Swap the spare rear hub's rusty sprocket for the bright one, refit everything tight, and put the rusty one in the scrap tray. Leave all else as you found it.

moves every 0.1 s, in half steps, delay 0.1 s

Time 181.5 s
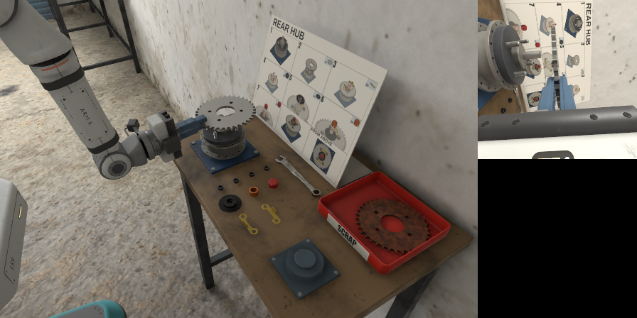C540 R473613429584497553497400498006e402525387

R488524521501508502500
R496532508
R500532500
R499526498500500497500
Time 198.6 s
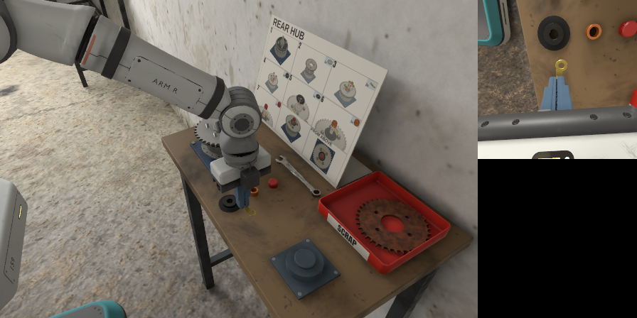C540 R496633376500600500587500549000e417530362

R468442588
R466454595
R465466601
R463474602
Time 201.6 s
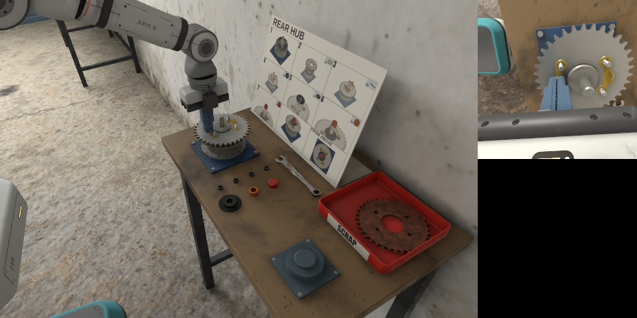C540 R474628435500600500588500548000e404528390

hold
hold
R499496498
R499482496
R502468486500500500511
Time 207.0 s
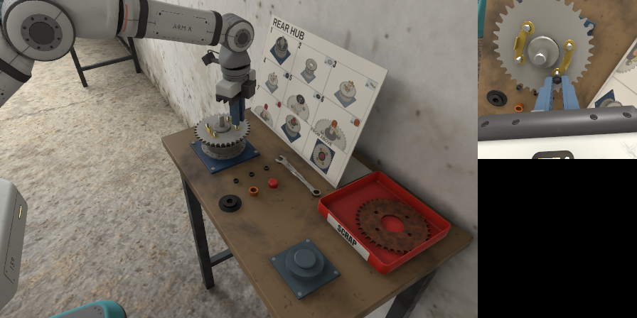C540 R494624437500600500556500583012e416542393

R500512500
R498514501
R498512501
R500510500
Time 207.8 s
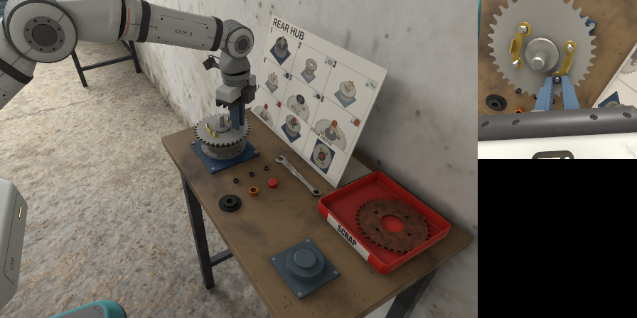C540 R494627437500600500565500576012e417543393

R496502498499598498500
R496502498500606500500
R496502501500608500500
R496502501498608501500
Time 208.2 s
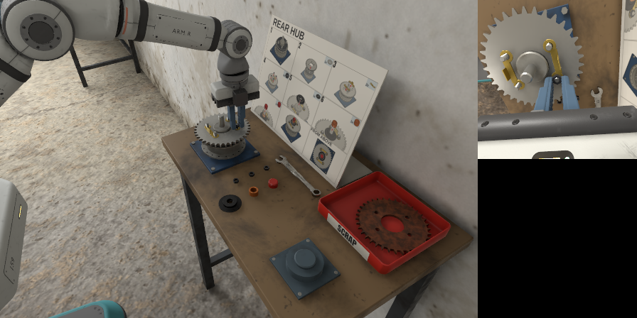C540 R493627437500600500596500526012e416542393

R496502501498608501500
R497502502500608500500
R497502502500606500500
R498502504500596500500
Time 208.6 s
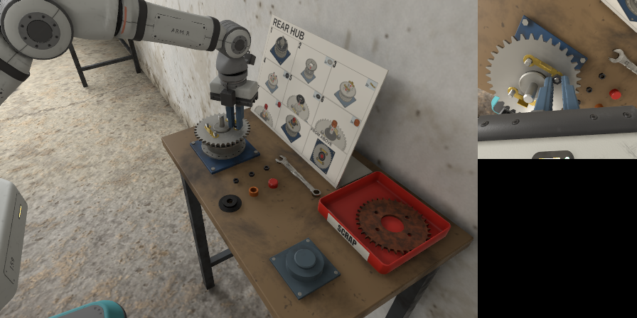C540 R492627437500600500582500443012e415542393

R500502503500570500510
R501502502500496500506
R504504499500422500500
R505502496500384500500
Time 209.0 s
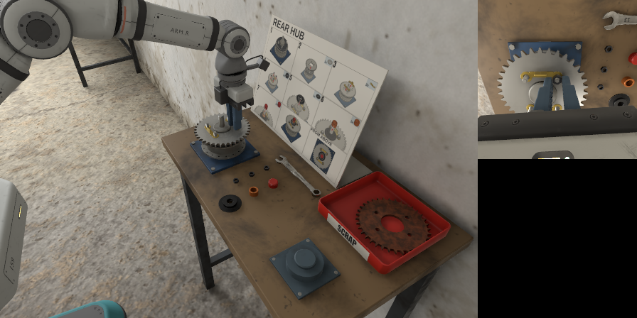C540 R492627438500600500560500420019e415542393

R505500496500376500500
R503498498502376499500
R503500500503376500500
R504498499500376500500
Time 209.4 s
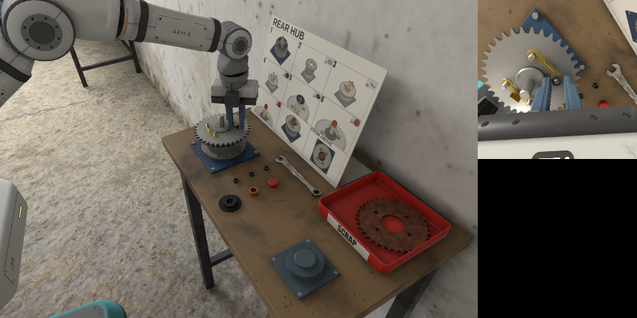C540 R493628437500600500600500505018e416542393

R504500502500376500500
R504500505500376500500
R502500503500392500491
R500500500500474500500
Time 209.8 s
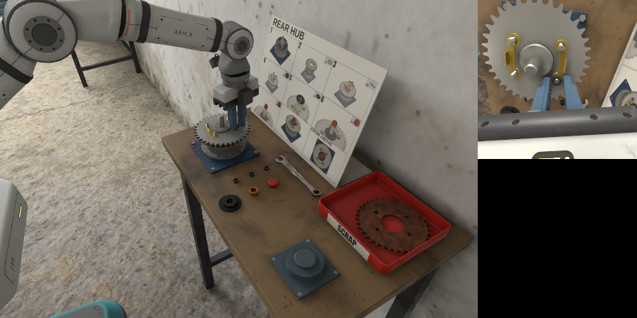C540 R494628438500600500560500580018e417544393

R498500497500566500500
R496498498500614500500
R496498498500624500500
R494498499500624500497
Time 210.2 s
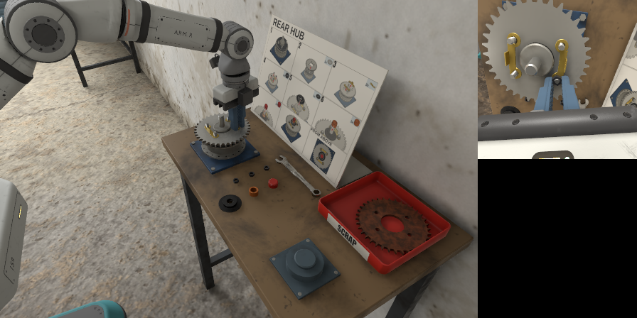C540 R494628437500600500582500557013e416543393

R496498501499624498497
R496498501499624498497
R497498502500624500505
R495498504500624500500
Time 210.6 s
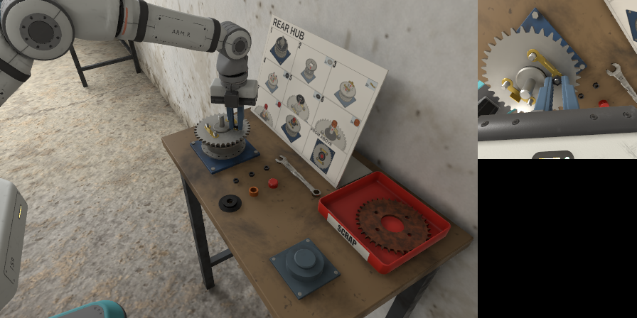C540 R493628437500600500596500471013e416542393

R498498504500610500510
R500498503500526500506
R502498499502436499500
R503500498502386499500
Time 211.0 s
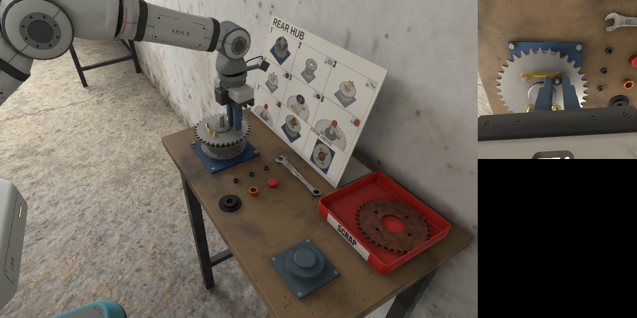C540 R492628438500600500567500426022e415542393

R505500496500376500500
R506502498500376500500
R504500499500376500500
R504498499500376500500
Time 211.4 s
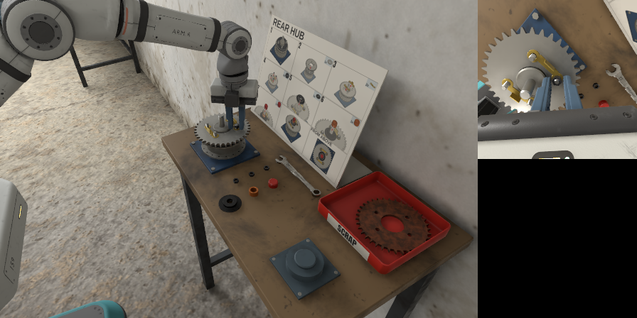C540 R493628437500600500600500504018e416542393

R504500502500376500500
R502500503500376500500
R501500502500392500491
R500498500500474500500
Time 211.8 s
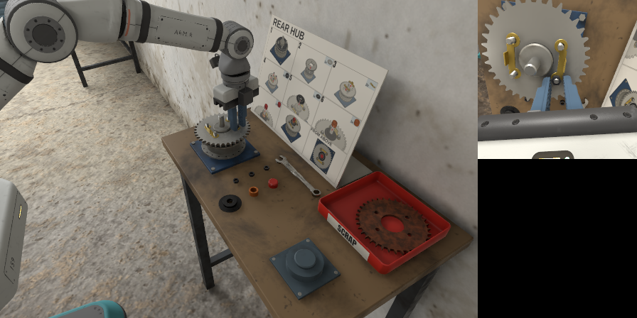C540 R494628438500600500560500580018e417543393

R499500498500564500500
R496500498500614500500
R496500498500624500500
R494500499500626500497
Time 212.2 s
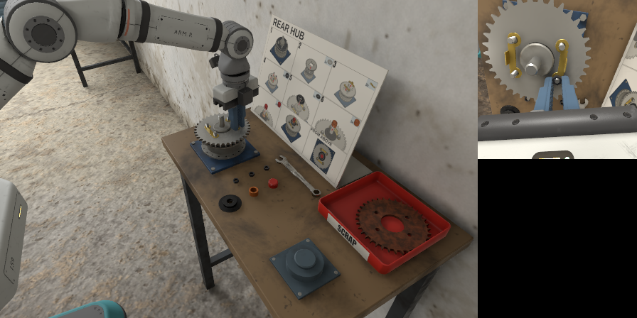C540 R494628437500600500582500557013e416543393

R496500501500624500497
R496500501500624500497
R497500502500624500505
R495500504500624500500
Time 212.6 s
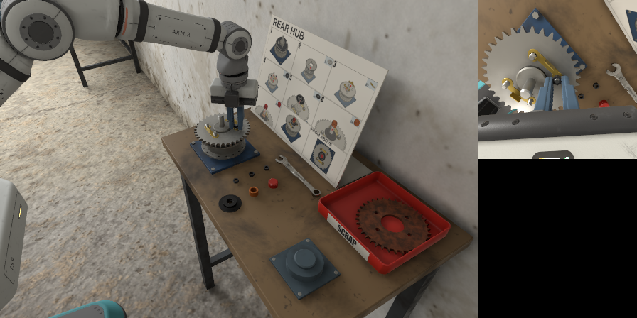C540 R492628437500600500592500461012e416542393

R498500504500608500510
R500500503500526500506
R502500499500436500500
R503500498500386500500
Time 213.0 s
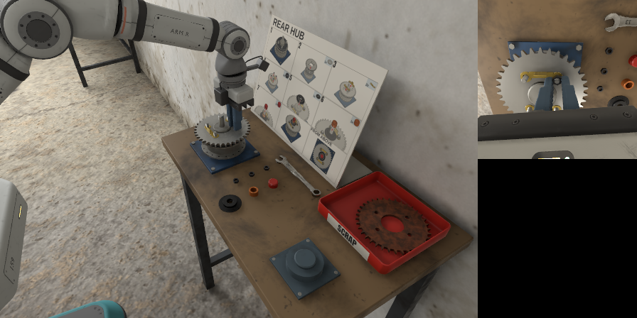C540 R492628438500600500567500426018e415542393

R505500496500376500500
R505500496500376500500
R504500499500376500500
R506498501500374500500
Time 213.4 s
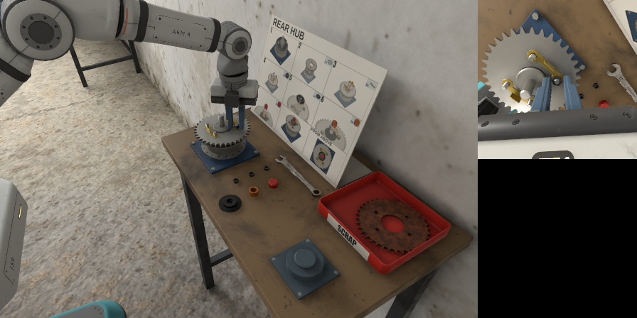C540 R493628437500600500600500504018e416542393

R504498502500374500500
R502500503500376500500
R501500502500392500491
R500500500500474500500
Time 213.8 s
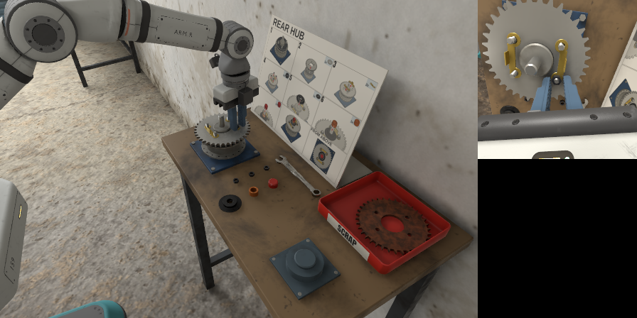C540 R494628437500600500568500574018e417543393

R499500498500566500500
R496500498500614500500
R495498496500624500500
R495498496500624500500
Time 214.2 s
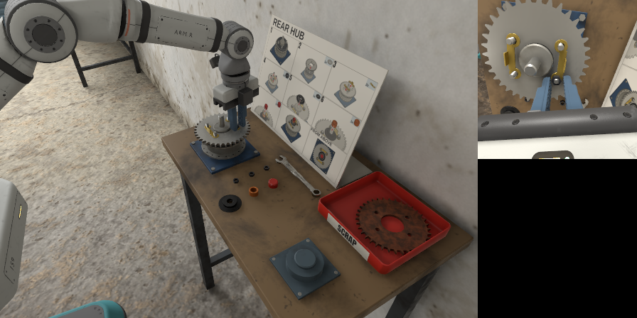C540 R493628437500600500588500547018e416543393

R494498499500624500500
R496498501500624500500
R497498502498624501500
R495498504498624501497
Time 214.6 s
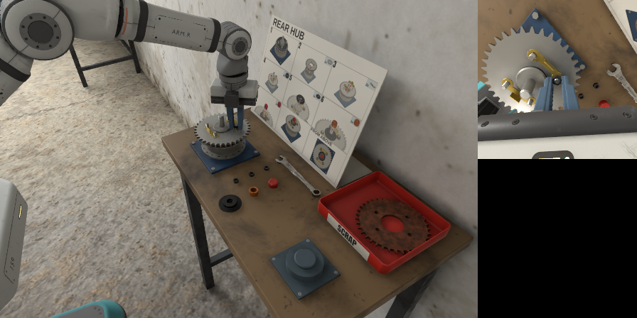C540 R492628437500600500592500461013e416542393

R498498504500616500505
R500498503500576500500
hold
hold
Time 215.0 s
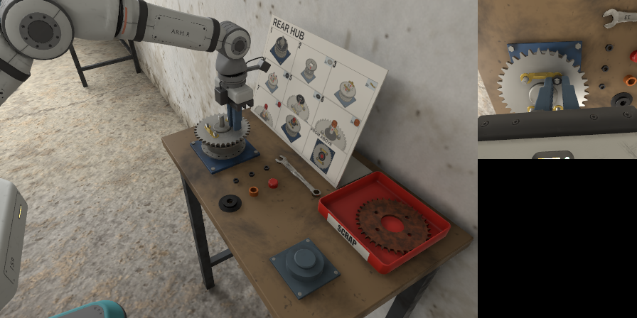C540 R492628438499600500548500412012e416542393

R500498500500500497500
hold
hold
R502498499500450500510
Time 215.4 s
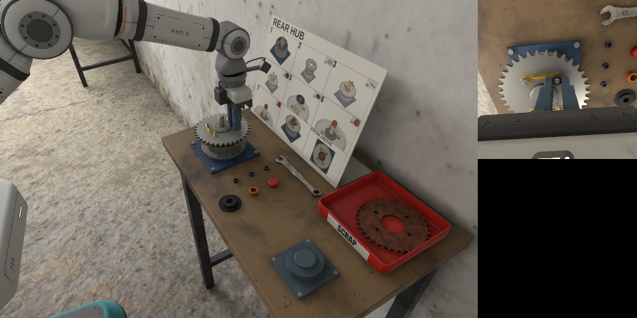C540 R492628438500600500547500412012e415542393

R503498498500400500506
R503498498500378500500
R503500498500376500500
R504500499500376500500
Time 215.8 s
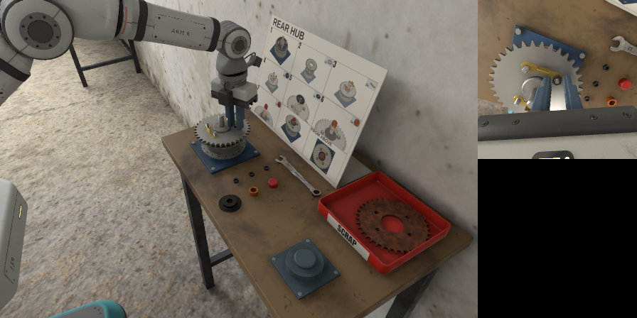C540 R492628437500600500587500451018e416542393

R504500499500376500500
R506500501501376502500
R504500502501376502500
R504500502502376499500
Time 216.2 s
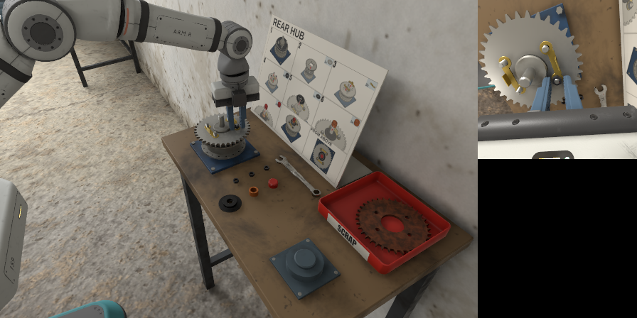C540 R494628437500600500588500547018e417543393

R502500503502392499491
R500498500500474500500
R498500497500564500500
R496500498500614500500
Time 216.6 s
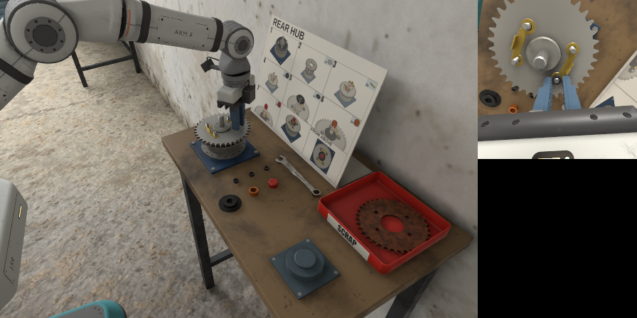C540 R494628437500600500554500584013e417543393

R496500498500624500500
R494500499500624500497
R496500501500624500497
R496500501498626501497
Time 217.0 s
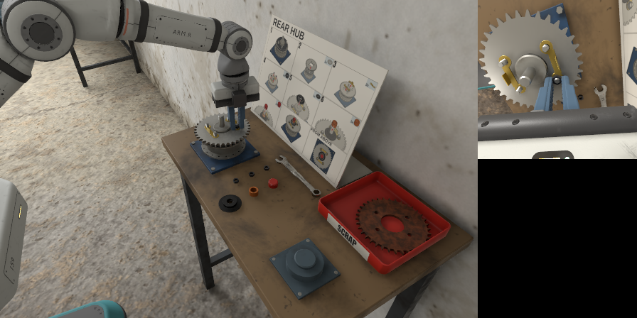C540 R493628437500600500600500505013e416542393

R495500504498626501505
R496500505500624500500
R498500504500608500510
R501500502500524500506
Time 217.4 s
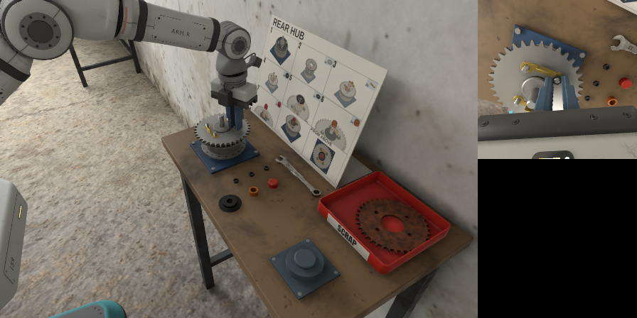C540 R492628437500600500574500433012e415542393

R503500500500434500500
R503500498502386499500
R505498496502376499500
R505498496500376500500
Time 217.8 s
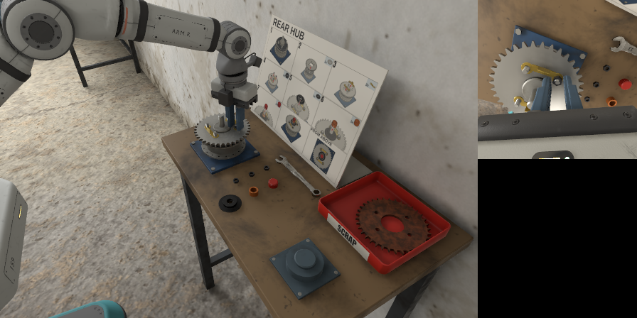C540 R492628437500600500587500451018e416542393

R504500499500376500500
R504500502500376500500
R504498502500376500500
R502500503500376500500
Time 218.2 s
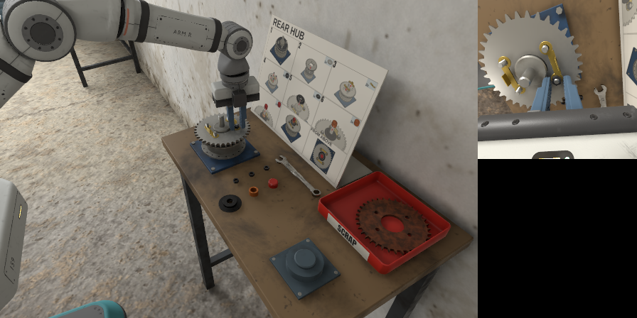C540 R494628437500600500588500547018e416543393

R502500503500392500491
R500500500500474500500
R498500497500566500500
R495500496500614500500
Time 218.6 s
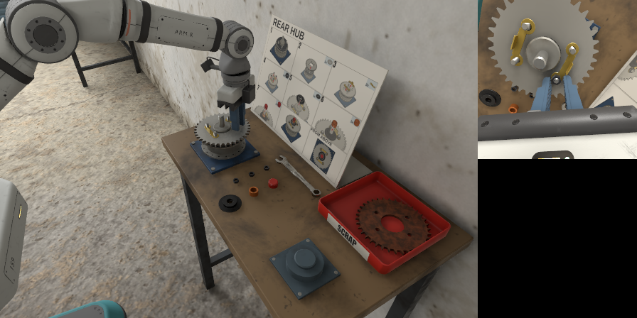C540 R494628438500600500554500584015e417544393

R496500498500624500500
R496500501500624500500
R496500501500624500497
R496500501500624500497
